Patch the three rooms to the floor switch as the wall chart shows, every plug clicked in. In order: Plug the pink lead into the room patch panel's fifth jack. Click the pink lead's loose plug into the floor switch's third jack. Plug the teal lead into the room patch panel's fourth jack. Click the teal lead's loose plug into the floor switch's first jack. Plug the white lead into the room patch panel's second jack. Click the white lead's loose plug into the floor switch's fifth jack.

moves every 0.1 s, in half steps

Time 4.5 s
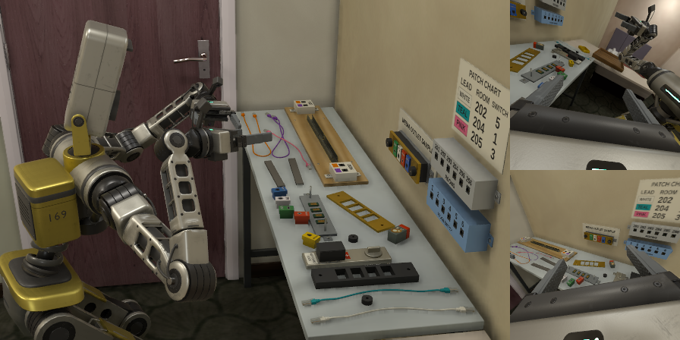C524 R501644623582511556557475421110e468691545 L476679724533515407408482465110e399710760

hold
R500496500 L500496500
R500484500e500484500 L500484500e500484500
R500468500e500468500 L500468500e500466500
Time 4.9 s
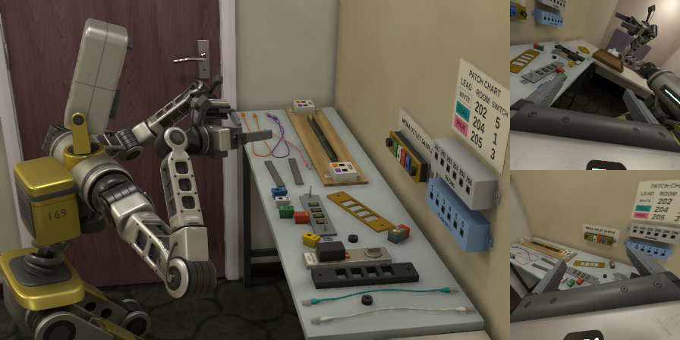C524 R501641623582511556557475421110e468690545 L476677724533515407408482465110e399708760

R500454500e500454500 L500454500e500454500
R500446500e500444498 L500446500e502450502
R500450500e500450498 L500450500e502454500
R500456500e500456500 L500458500e500458500
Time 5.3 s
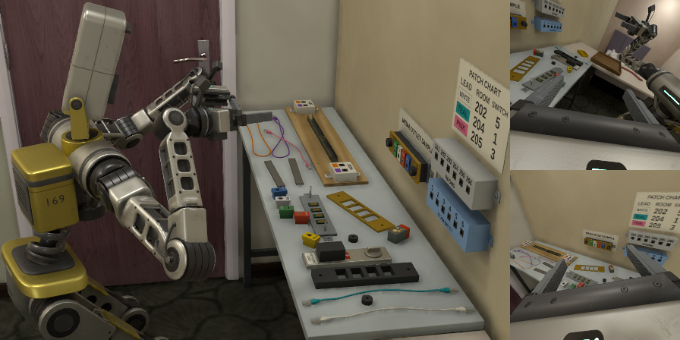C524 R501630623582511556557475421110e468679545 L476666724533515407408482465110e399698760

R500460500e500460500 L500460500e500460500
R500460500e500460500 L500460500e500460500
R500462500e500462500 L500460500e500460500
R500462500e500462500 L500462500e500462500
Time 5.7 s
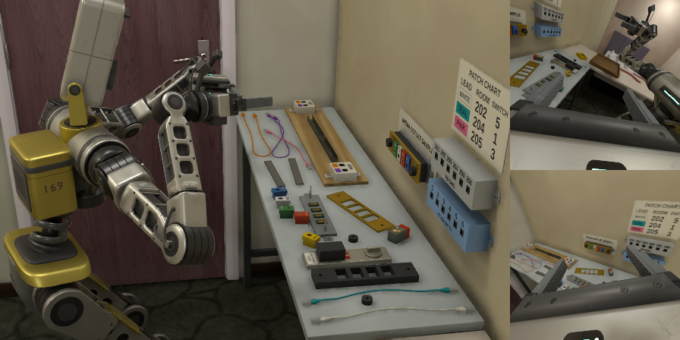C524 R501622623582511556557475421110e468670545 L476657724532515407408482465110e399689760

R500470500e500472502 L500472500e498468498
R500484500e501488504 L500484500e496480499
hold
hold
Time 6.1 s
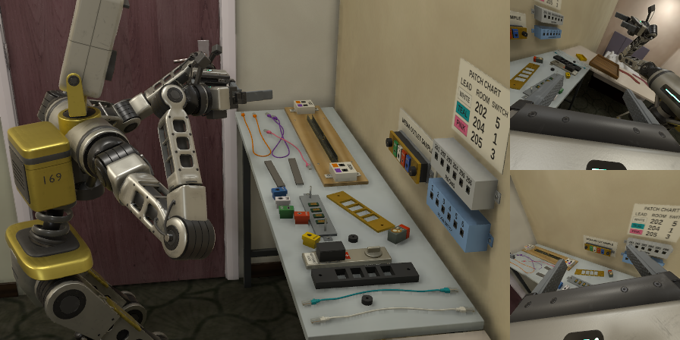C524 R501619623582511556557475421110e468667545 L476654724533515407408482465110e399685760

L500500500
hold
hold
B505500501
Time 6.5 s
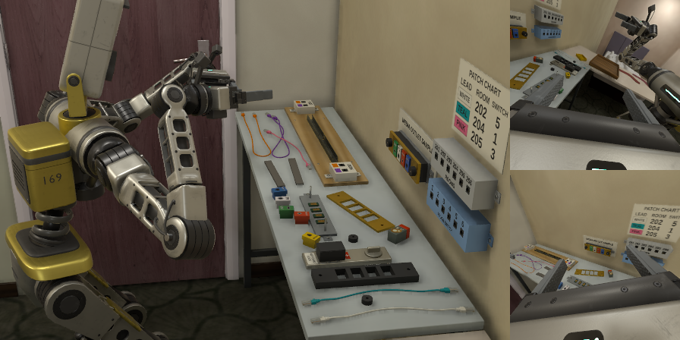C524 R501619623582511556557475421110e468667545 L476654724533515407408482465110e399685760

B516500503
B530500505
B543500507
B553500508
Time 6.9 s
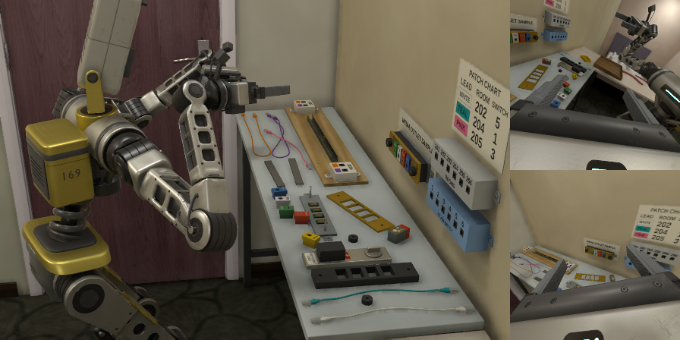C524 R514619632581511557558475422110e479666552 L487654733534515407409482463110e407685766

B559501509
B562501510
B562501511
B559500510
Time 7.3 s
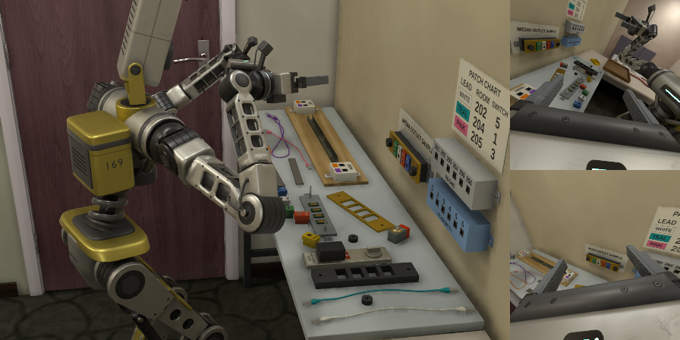C524 R537619651580511560560475424110e504666569 L506654750537515408410482461110e426685781

B553500509
B544500507
B532501505
B519500503
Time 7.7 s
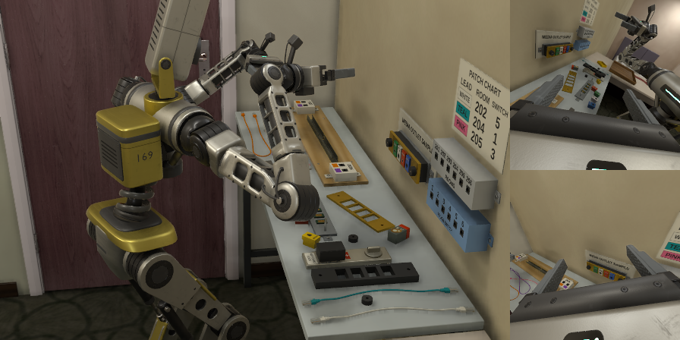C524 R552619663578511561562475425110e522666583 L519654762539515409411481459110e439685793

B507500503
B500500508
B498500520
R498500502 L498500502 B499500533
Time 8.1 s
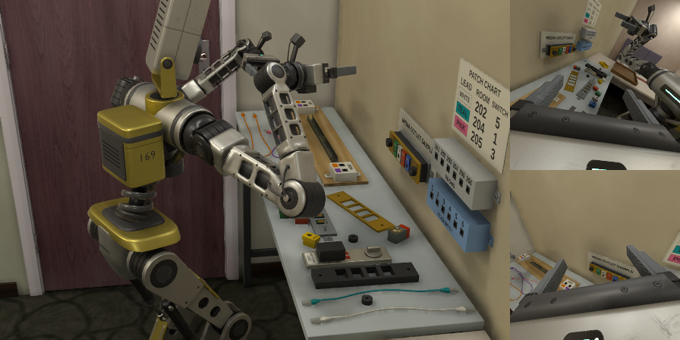C524 R552619668576511564565475428110e526666586 L516654765542515411412482455110e437685794

B501500545
L498500502 B501500555
R500500502 B501500564
B500500570
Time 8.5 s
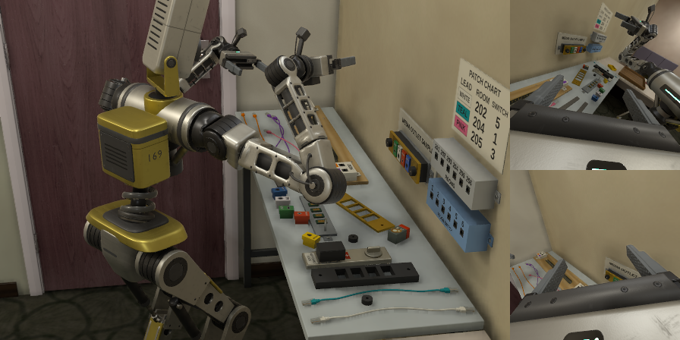C524 R552619689564511576576475440110e540666602 L500654779557515419421482441110e419685793

B500500575
B500500577
L498500500 B500500577
B500500574
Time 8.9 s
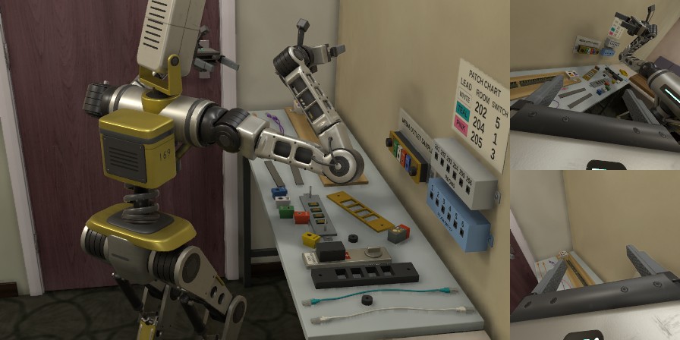C524 R547619716544511589588475459110e554666628 L475654791574515435437482425110e393685787

B500500570
R500500500 B500500563
L502500500 B500500555
B500500545
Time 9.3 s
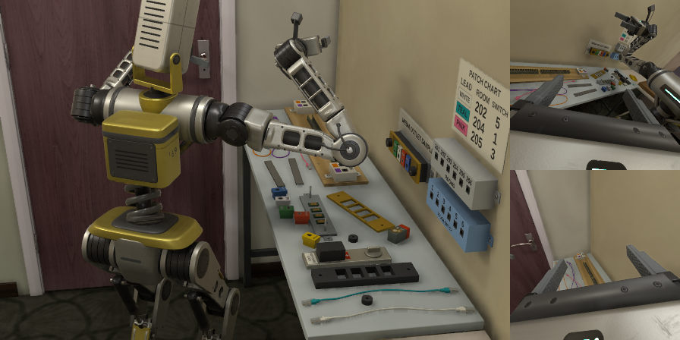C524 R539619734529511595593475474110e562666652 L456654796584515448450482415110e373685777

B500500534
L502500500 B500500521
R502500498 B500500509
L504500499
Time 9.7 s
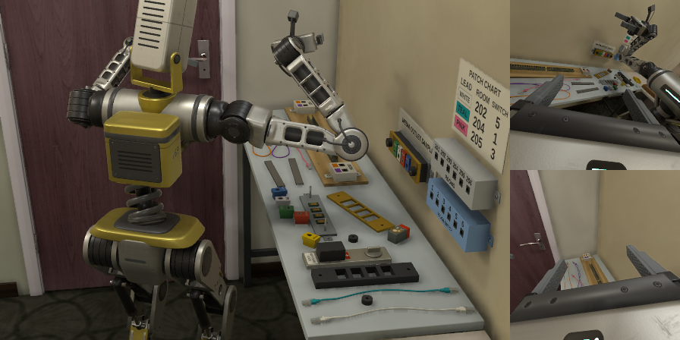C524 R535619741522511597595475481110e563666661 L447654798587515454457482412110e366685772

R502500498
hold
hold
hold
R492512524495486507497
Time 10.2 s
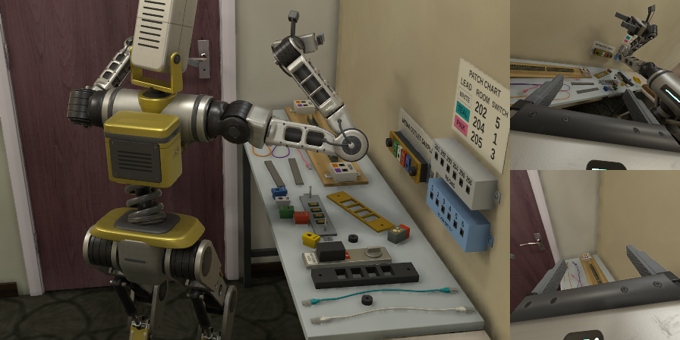C524 R535619741522511597595475481110e563667661 L448654798587515454456482412110e366685772

R480524552492470515489
R469540584490454528500
R462550602492442540491
R463554606501442555500
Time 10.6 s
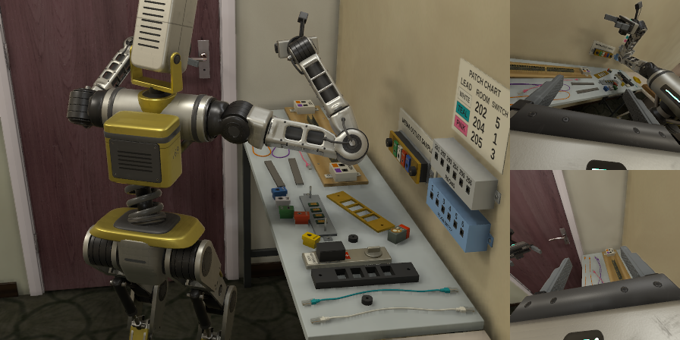C524 R529626757488518598599494513090e563669662 L448654798587515454456482412110e366685772

R466552599509448565492
R472546588516462574500
R482538574522476582491
R486532561518488586500e483578541
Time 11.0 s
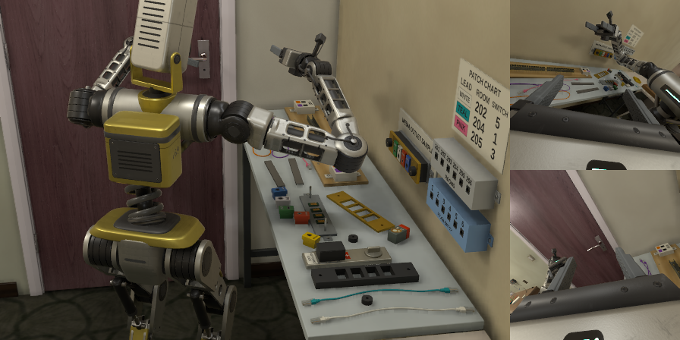C524 R523636776457492590581540543073e562676666 L448654798587515454456482412110e366685772

R488526551515496587491e487550531
R490520536508502574500
R496518523500506559500
R501518518494508552492
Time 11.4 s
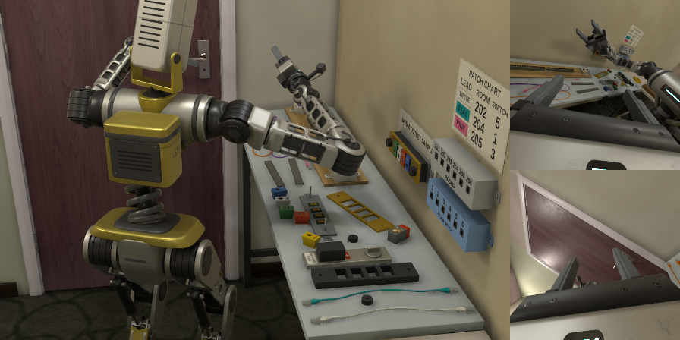C524 R521641785469465588549574546064e562676670 L448654798587515454456482412110e366685772

R506532523485512555500
R504550534476514561491
R499570545462516565500
R497590555450514567491
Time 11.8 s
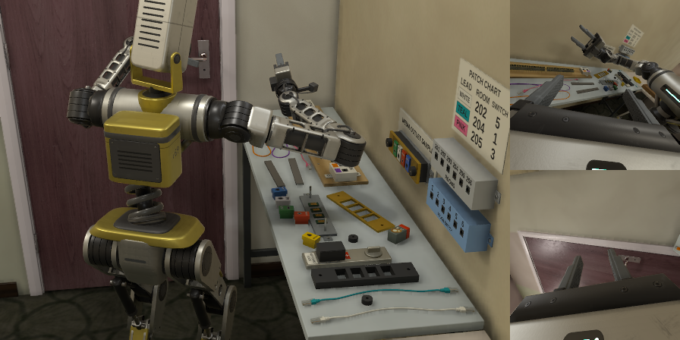C524 R522651792493472596515595528047e563676678 L448654798587515454456482412110e366685772

R495608566440514563500
R498620571433514558492
R502622575428512555500
R509620576428512553500
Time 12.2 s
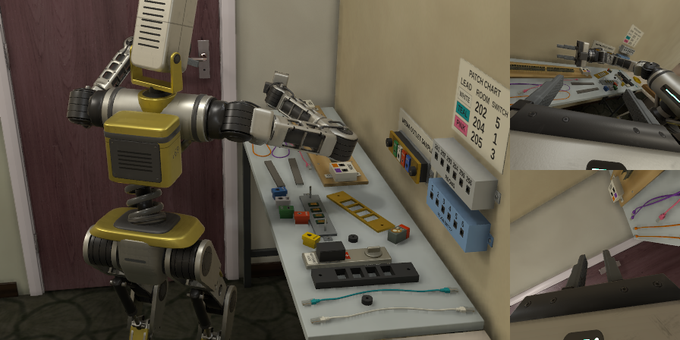C524 R521672805505513599477597489030e559679695 L448654798587515454456482412110e366685772

R513616575428514553500
R512610569428516555500
R504596558432516554500
R495582543436516555497
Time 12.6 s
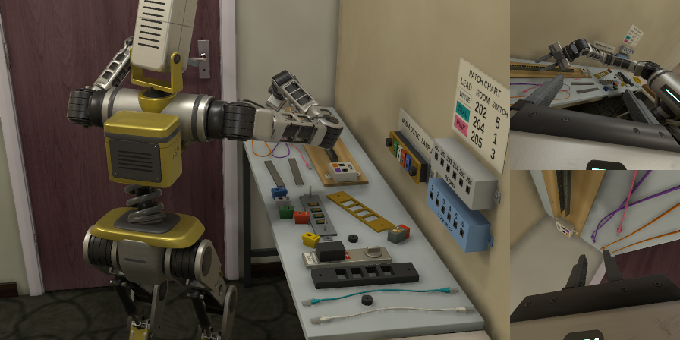C524 R524698822498567574437557446030e550678716 L448654798587515454456482412110e366685772

R483570529441514557500
R475556518446512554500
R475536508460510539500
R480518503476506524500
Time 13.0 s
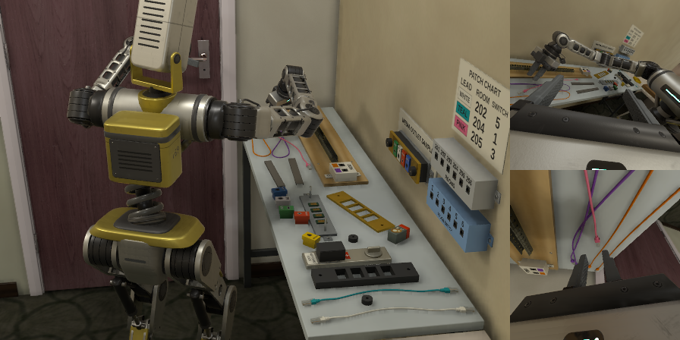C524 R519710827474585545421507440027e537676731 L448654798587515454456482412110e366685772

R492508499490504512500
R498502500
hold
hold
hold
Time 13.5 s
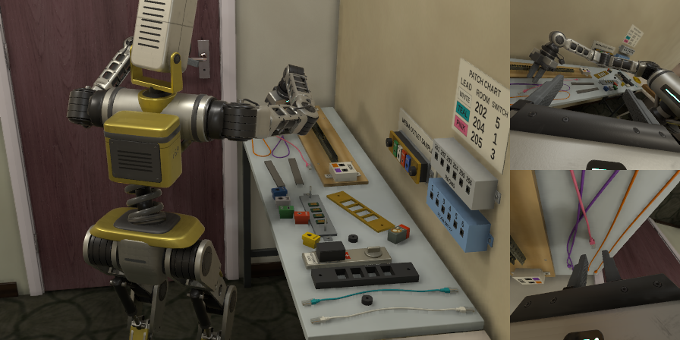C524 R517711827470586541419500441027e535675733 L448654798587515454456482412110e366685772

R502500500
R504502499
hold
R502500502
hold
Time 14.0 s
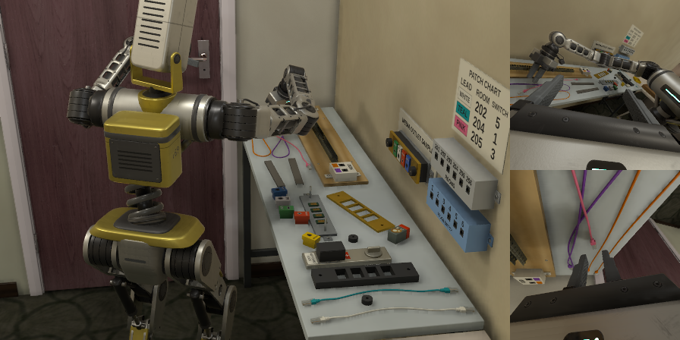C524 R518711827470586541419500441027e535675733 L448654798587515454456482412110e366685772

hold
R495516507
R492532513500502500497
R489544520500504500500
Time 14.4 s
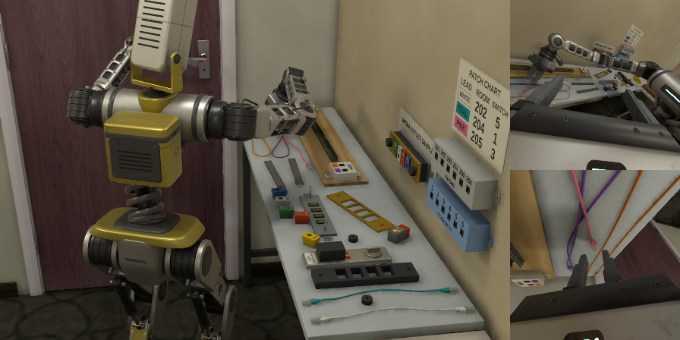C524 R517715828470586541419500441024e534676734 L448654798587515454456482412110e366685772

R489546520500504500500
R489540518
R490532516
R492526513
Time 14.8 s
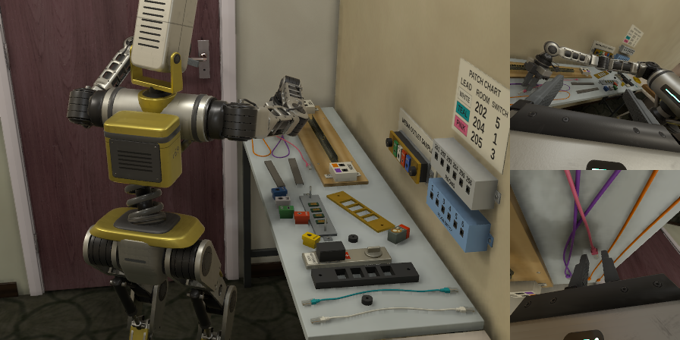C524 R515723832471586542418500443024e528678737 L448654798587515454456482412110e366685772

R494522511
R495514507
hold
hold
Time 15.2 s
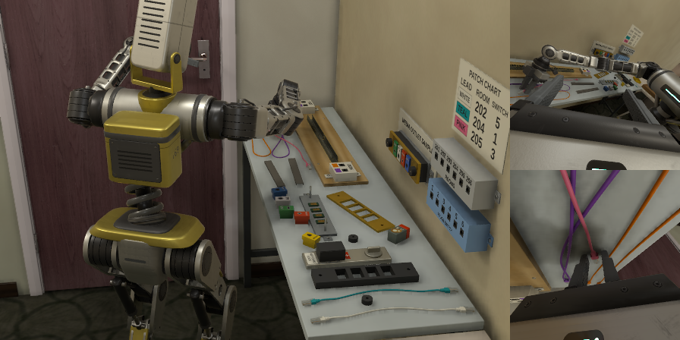C524 R514726834471586542418500443024e525678739 L448654798587515454456482412110e366685772

R500500500500500500496
hold
hold
hold
R500500500500500500480
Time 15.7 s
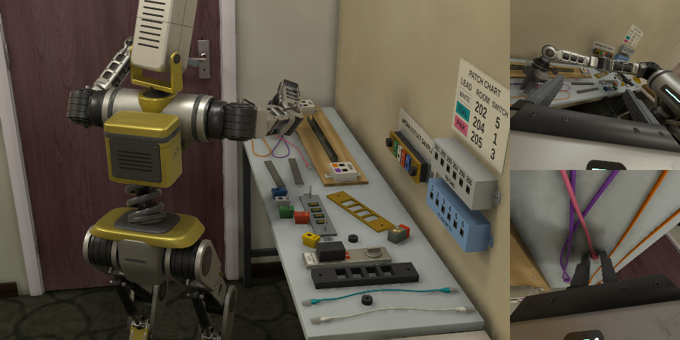C524 R514726834471586542418500443020e525678739 L448654798587515454456482412110e366685772

hold
hold
hold
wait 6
R499478496500502500500
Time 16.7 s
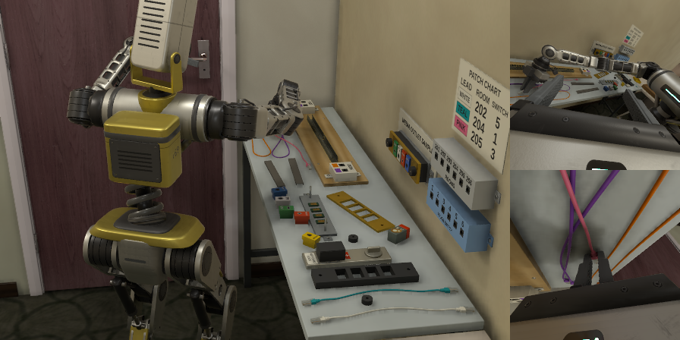C524 R514726834471586542418500443012e525678739 L448654798587515454456482412110e366685772

R501454492502506500500
R506426489504510501500
R512408486506514501500
R517394481508518501500e552470473
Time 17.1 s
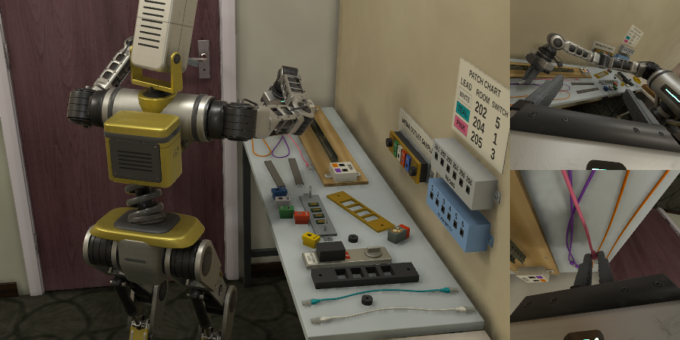C524 R515709831475584548413502450012e532676735 L448654798587515454456482412110e366685772

R523388478508522501500
R528388475510528500500
R532388474512530502500
R534388474512530502500
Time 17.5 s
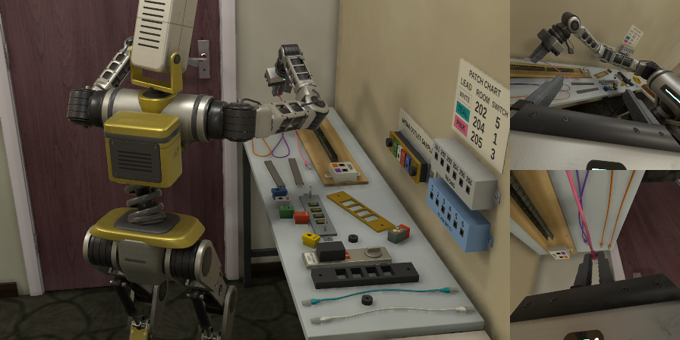C524 R521688826484580558406505467012e542669728 L448654798587515454456482412110e366685772

R536390474512532502500
R536390474512532500500
R538392471512532500500
R543398464512530502500
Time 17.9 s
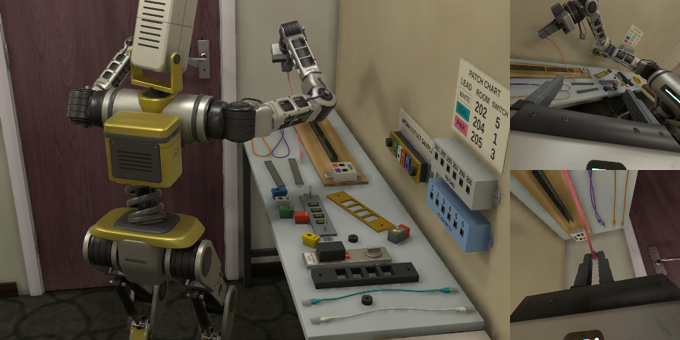C524 R530661819500573568400506493012e547661725 L448654798587515454456482412110e366685772

R548408458511528502500e524462474 L504502499
R554418448510528500500 L520508497502498500500
R559428441510528500500 L537518494502496500500
R568440432510526500500 L563530489504492499500
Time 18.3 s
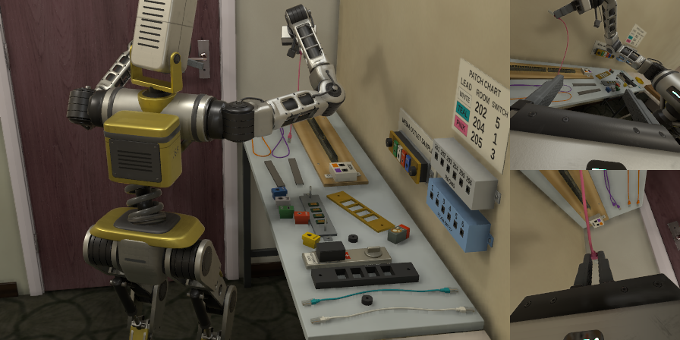C524 R542644807514568572401505515012e553654718 L453657797588515456458483411110e368686772

R570448423508524501500 L583538486506490497500
R569456417508522501500 L599546484508490497500
R564466412508520501500 L605550483508488497500
R559478405506516501500 L608550482508486499500
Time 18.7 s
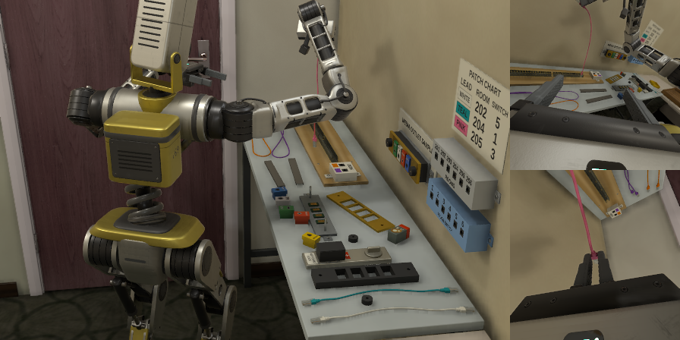C524 R555636791524563573404503529012e560653704 L472666794591516462464488407110e376692770

R552484400504514499500 L608550482506486499500
R546492397504514499500 L608550482508488497500
R541498394504512501500e520504387 L608552482508488497500
R540502390504510501500e511498374 L610552482508486497500
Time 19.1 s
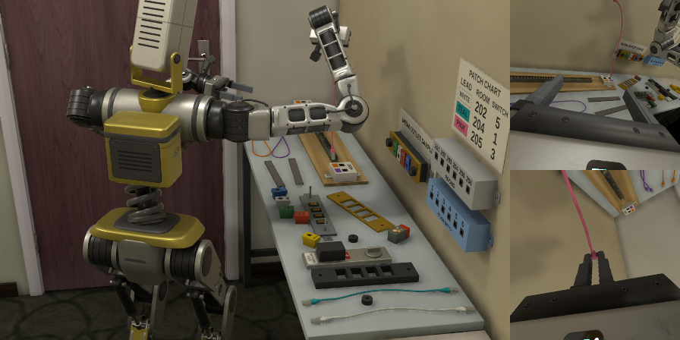C524 R566634766532560573408501540012e565654684 L498678789595516473473494404110e389697768

R538502388504510501500e500494368 L608550482508486499500
R535504395502510500500 L599546485506488499500
R532504403502508500500 L587542487506490499500
R526502425502506502500 L565534491504492499500
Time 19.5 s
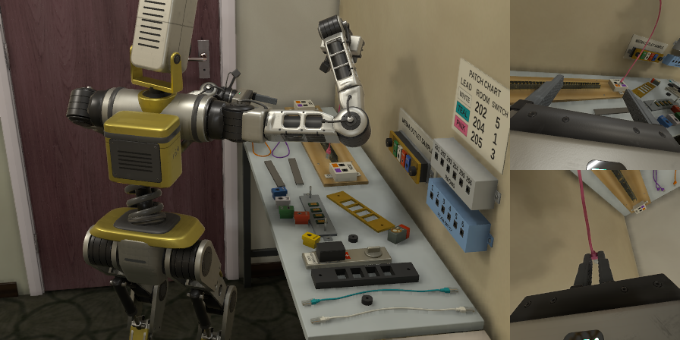C524 R573634746537558572411501545012e562652655 L517686786597515480480499402110e403699764

R518500448502504502500 L546524494504494499500
R508500476500502500500 L522514500502496500500
hold
R500500500 L500500500
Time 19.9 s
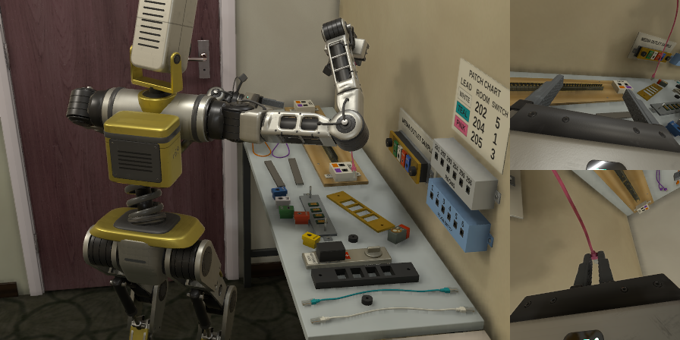C524 R575635739538558572412500547012e559651647 L523689785597515483483500401110e408699762

hold
L500500500
hold
hold
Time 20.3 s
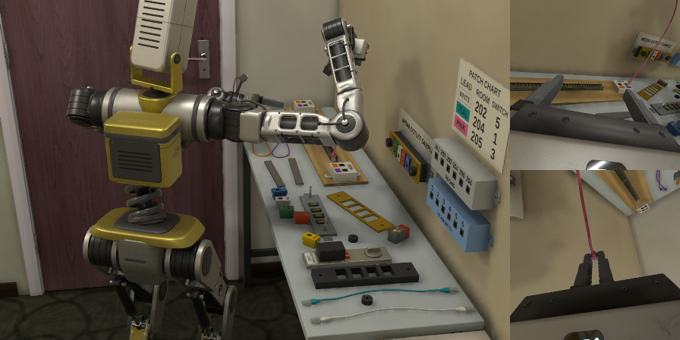C524 R575635739538558572412500547012e559651647 L523689785597515483483500401110e408699762

hold
hold
hold
hold
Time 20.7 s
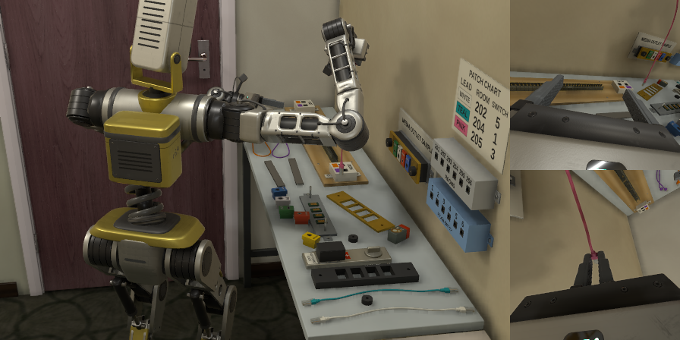C524 R575635739538558572412500547012e559651647 L523689785597515483483500401110e408699762

hold
hold
hold
hold
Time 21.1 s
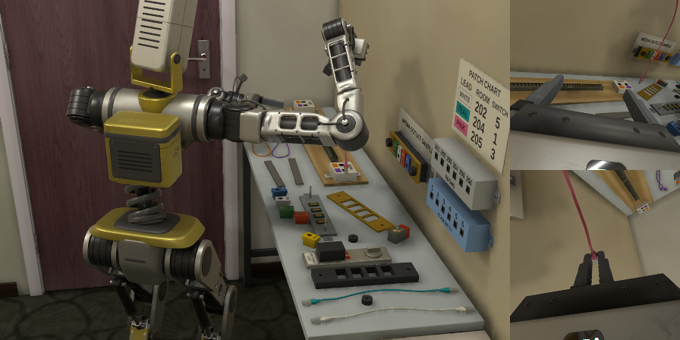C524 R575635739538558572412500547012e559651647 L523689785597515483483500401110e408699762

hold
hold
hold
hold
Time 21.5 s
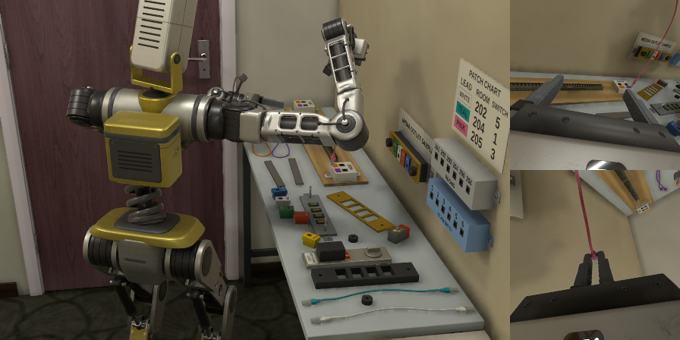C524 R575635739538558572412500547012e559651647 L523689785597515483483500401110e408699762

hold
hold
hold
hold
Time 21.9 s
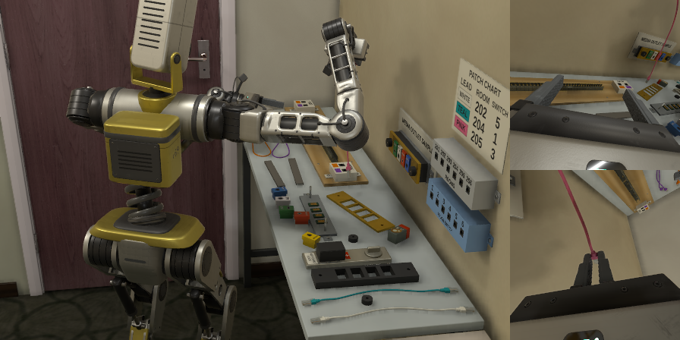C524 R575635739538558572412500547012e559651647 L523689785597515483483500401110e408699762

hold
hold
hold
hold
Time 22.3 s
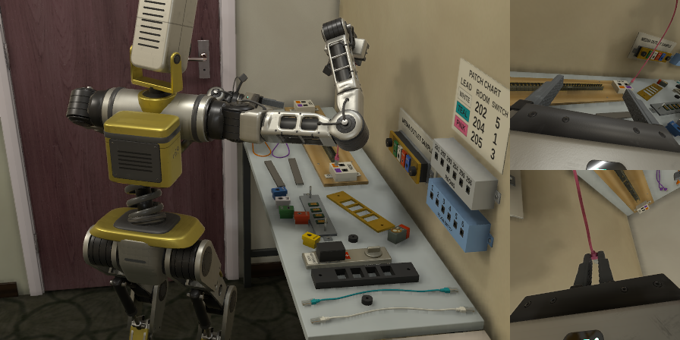C524 R575635739538558572412500547012e559651647 L523689785597515483483500401110e408699762

hold
hold
hold
hold
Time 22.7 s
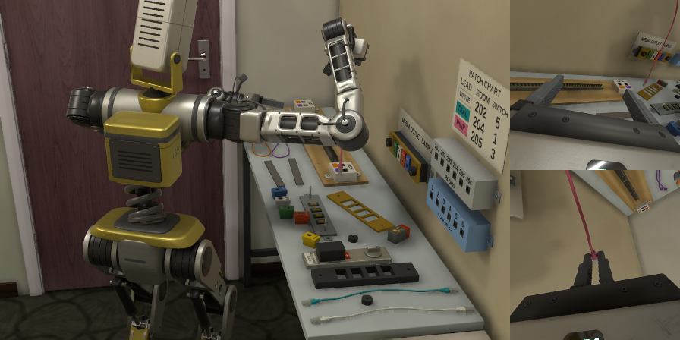C524 R575635739538558572412500547012e559651647 L523689785597515483483500401110e408699762

hold
hold
hold
hold
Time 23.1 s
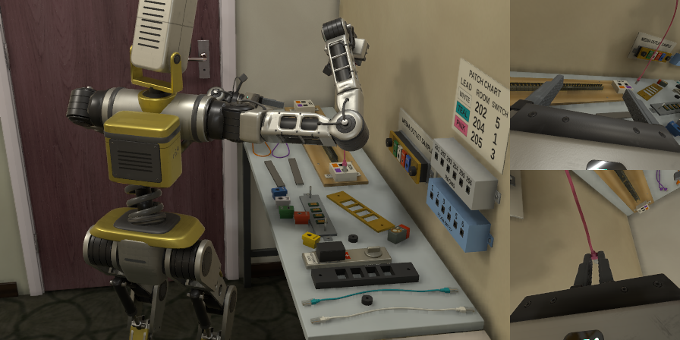C524 R575635739538558572412500547012e559651647 L523689785597515483483500401110e408699762

hold
hold
hold
hold
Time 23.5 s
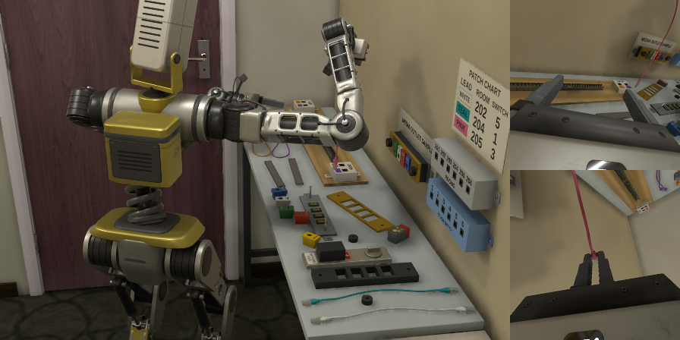C524 R575635739538558572412500547012e559651647 L523689785597515483483500401110e408699762

hold
hold
hold
hold
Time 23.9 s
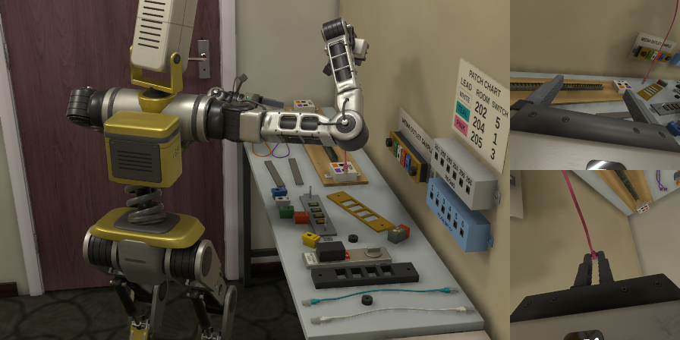C524 R575635739538558572412500547012e559651647 L523689785597515483483500401110e408699762

B500500498
B499500492
B498500482
B497500471
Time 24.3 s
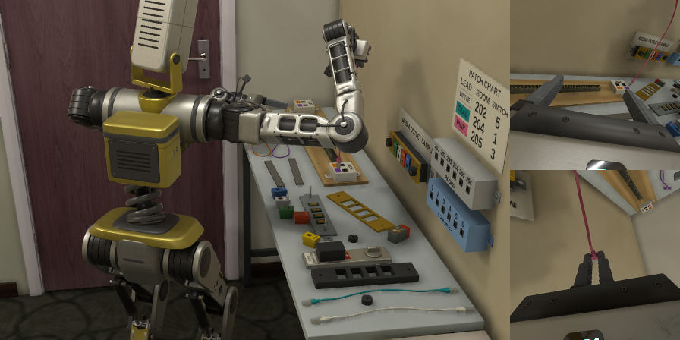C524 R577635734541558570413500550012e558651643 L527689781597515480479500402110e410699762

R502500498 L502500498 B496500461
R502500498 B494500452
B493500445
R499500496 B493501438
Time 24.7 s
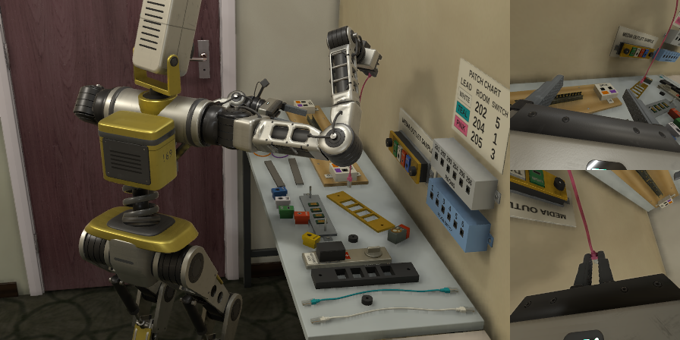C524 R583635709551558564422500562012e551651624 L540689763593515465465500406110e421699762

R500500498500502500500 B493501431
L500500500 B492501426
L502500498 B491500423
B491500420
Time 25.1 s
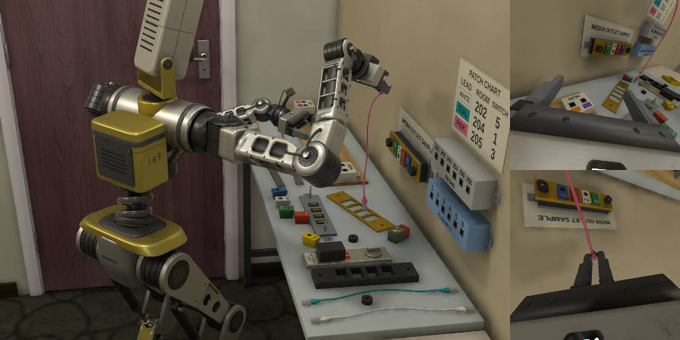C524 R585635671564558550438500579012e535651597 L556690734582515446445500417110e438699760

R500500498 B491501419
B491501420
L498498500 B491501422
B492501424
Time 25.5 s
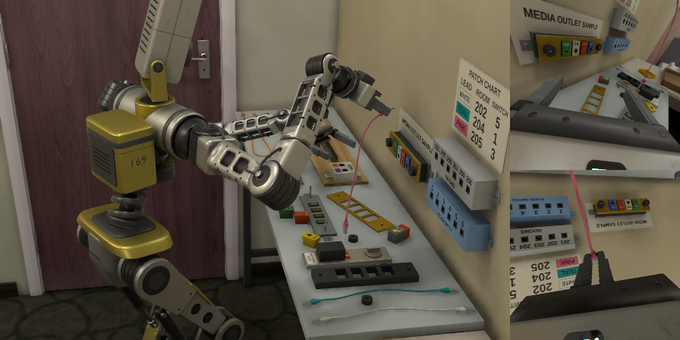C524 R577635632574558534459500591012e511651571 L564689700567515428427500432110e456699753

B493501428
R500500502 L500500502 B493500434
B493500441
B494500449
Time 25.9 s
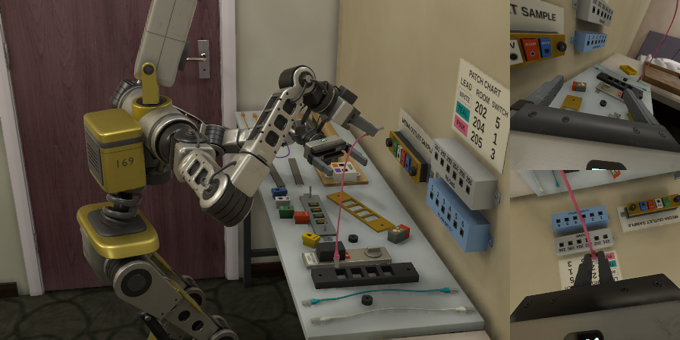C524 R564635603579558519477500597012e487651555 L564689672552515416415500447110e469699744

R500500502 B495500457
L501500504 B496500466
R502500502 B498500476
B499500487
